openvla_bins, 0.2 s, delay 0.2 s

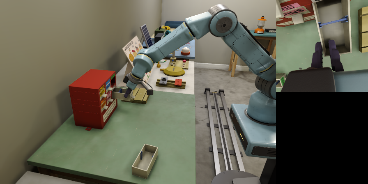R -54 12 958, -43 75 50, 24 -44 87, 14. Base. Camera 552, -1 -89 -45

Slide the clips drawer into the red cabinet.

136 119 123 128 128 128 50 128 128 128
